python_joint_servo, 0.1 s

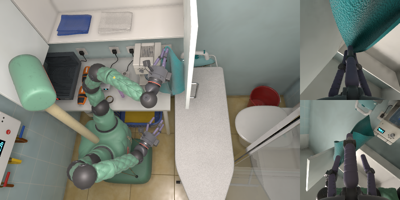R joints -10 3 21 134 123 59 -51, 432 64 1130, 50 87 0, -43 25 -87, 70. L joints -34 -4 33 68 -120 106 -44, 489 274 1517, 31 93 20, -52 34 -78, 6. Torso joints 171. Camera 543 -349 2297, -13 43 -89, 99 5 -12
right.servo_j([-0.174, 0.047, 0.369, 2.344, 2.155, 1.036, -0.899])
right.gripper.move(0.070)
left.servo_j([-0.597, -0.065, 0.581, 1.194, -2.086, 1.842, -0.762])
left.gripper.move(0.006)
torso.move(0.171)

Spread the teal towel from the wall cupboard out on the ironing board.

right.servo_j([-0.183, 0.052, 0.368, 2.340, 2.144, 1.035, -0.889])
left.servo_j([-0.610, -0.149, 0.599, 1.273, -2.076, 1.758, -0.737])
left.gripper.move(0.000)
